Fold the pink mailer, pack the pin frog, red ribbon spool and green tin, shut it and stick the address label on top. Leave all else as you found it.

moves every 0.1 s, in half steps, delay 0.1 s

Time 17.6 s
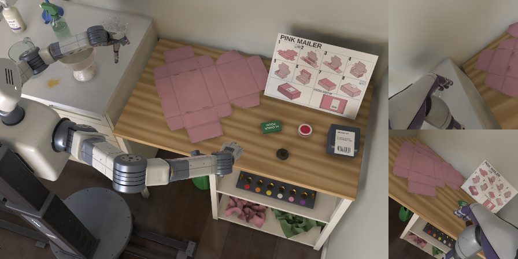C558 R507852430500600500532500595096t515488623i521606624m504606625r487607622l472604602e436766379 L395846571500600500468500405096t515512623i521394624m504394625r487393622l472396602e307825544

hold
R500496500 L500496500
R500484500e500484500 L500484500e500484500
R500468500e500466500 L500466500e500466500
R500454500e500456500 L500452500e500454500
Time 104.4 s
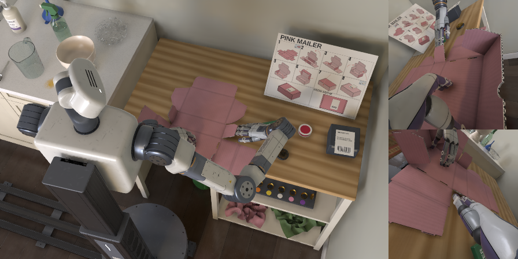C558 R541896472501600499417501556030t556604574i526644596m504653602r483645598l461618591e517841397 L460895470503600498406502466096t515512623i521396625m504394625r488393621l472395602e354863464

R451480529501492504500m500501499 Lm501494500
R449494530500494502500
R449510530500494502500 Lm501494500
R455522527500494500500m500502498
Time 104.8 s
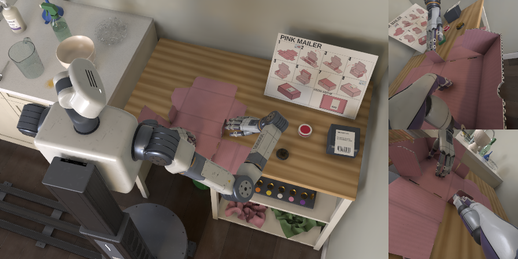C558 R530890478496600503414495551029t556604574i527643597m504652603r483645598l460620588e515843399 L460895470503600498406502466096t515512623i521396625m504394625r488393621l472395602e354863464

R464532522500494500500m500502498 Lm501493500
R475536518500494502500m500502498
R485540514
R492530510500496500500
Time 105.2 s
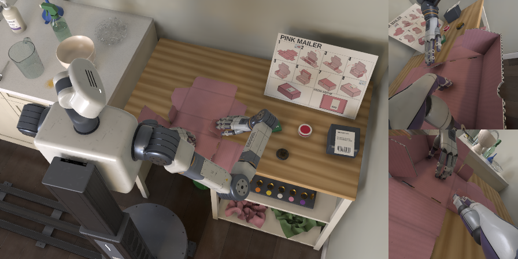C558 R521896483495600503412494547030t556604574i527643597m504654601r483645598l460620588e512846402 L460895470503600498406502466096t515512623i521396625m504394625r488393621l472395602e354863464

R499516504
R508496498500500500500
R519474492498504500500
R528460488500506502500
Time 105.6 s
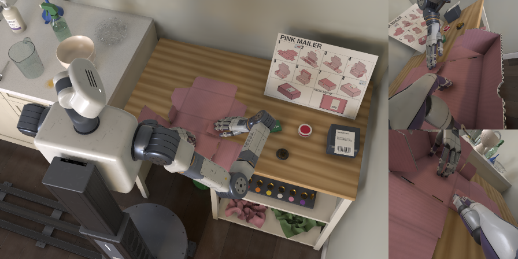C558 R520899484495600503411494546030t556604574i527643597m504655600r483645598l460621588e511847403 L460895470503600498406502466096t515512623i521396625m504394625r488393621l472395602e354863464

R528456488504508507500m500499501 Lm501493500
R528458488507508513500m500499501
R527460492511508520500m500499501
R521472495510506518500 Lm501492500
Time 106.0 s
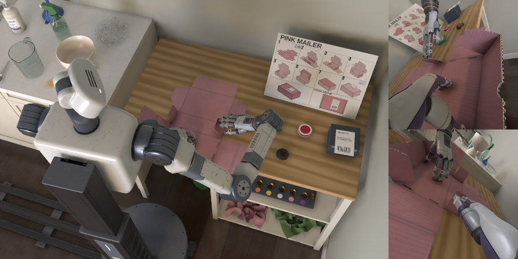C558 R525889481490599506414489550030t556604574i527643597m504654601r483645598l460621588e514844399 L460895470503600498406502466096t515512623i521396625m504394625r488393621l472395602e354863464

R512488499
R504500501500500502500
hold
hold
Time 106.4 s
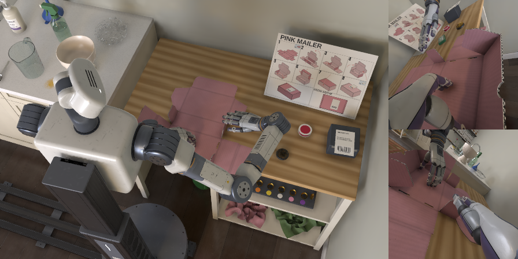C558 R527885480483598511417479552029t556604574i527643597m504654602r483645598l460621588e514844399 L460895470503600498406502466096t515512623i521396625m504394625r488393621l472395602e354863464

hold
hold
R505504503 Lm501494500
Lt500501500m501495500
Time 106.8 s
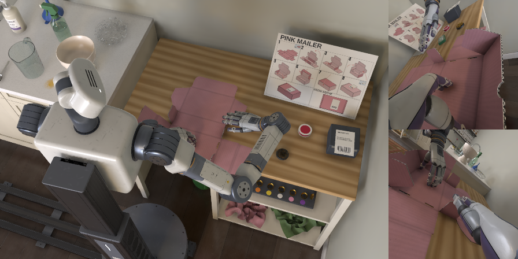C558 R527885480483598511417479552029t556604574i527643597m504654602r483645598l460621588e514844399 L460895470503600498406502466096t515512623i521396625m504392625r488393621l472395602e354863464

hold
R502504502 Lm501496500
Lm500497500
R500502502498502502500 L500516500m500498500
R493492506490504510500 L500506500
R484482512480508521500l500499500 L500492502m500499501
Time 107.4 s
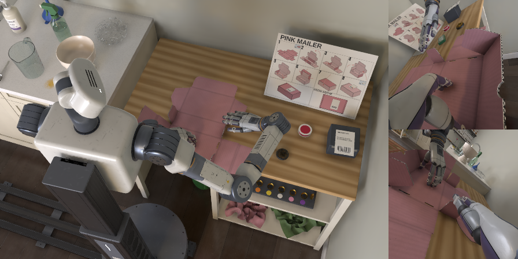C558 R527885480482598511417479552029t556604574i527643597m504654602r483645598l460621588e514844399 L460895470503600498406502466096t515513623i521396625m504391625r488393621l472395602e354863464

R479480515477510524500 L501484504497506507500m501501501
R476480513477510524500 L503480505498512502500m500503500
R474482510477510524500l499504495 L502486508500520500500m500504500
R474484510477510524500 L500494510500526500500
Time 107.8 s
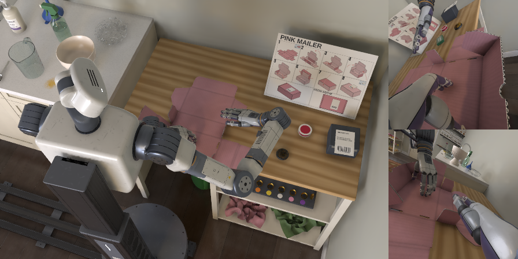C558 R523881482467594497425476561029t556604574i527643597m504654602r483645598l461618591e515844405 L460892470500600497405499470096t515513623i521396625m505391625r488393621l472395602e356862467

R476488512475510524500 L501500512500528500500
R476492512477510526500 L503500514502530500500e500480545
R475496510477510526500e503496516 L503502514502528500500
R475502506477510524500e503496512 L503502512502526500500
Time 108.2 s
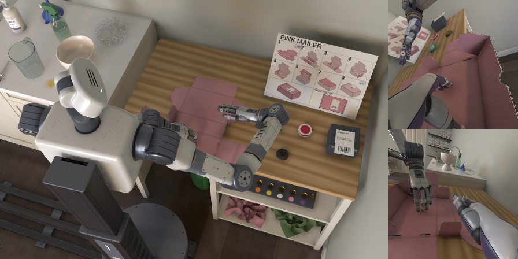C558 R517878484452586485433475570029t556604574i527643597m504654602r483645598l460620589e515844410 L460892472499600497401499487096t515513623i521396625m504393625r488393621l472395602e356858475

R475510506477510524500e495504513 L502502508500524500500
R473518506477510524500e487512517 L502502508500522500500
R475520506477510524500 L500504510502522498500
R474522504477510524500 L500504508502520498500
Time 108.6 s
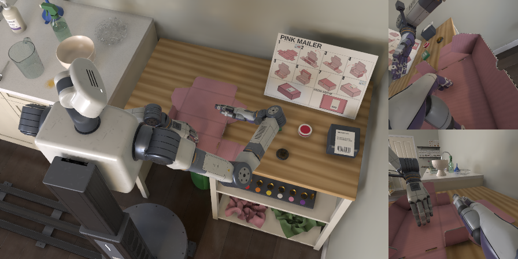C558 R510879485434570474444477580029t556604574i527643597m504654602r483645598l460620588e514845413 L461892475499600499400499508096t515513623i521396625m504393625r488393621l472395602e356855482

R472524502477510524500 L500504508500520500500
R474526502478508521500 L502506508500518500500
R480524500483506516500 L501512506500514500500
R483524498489506513500 L501522504500510500500
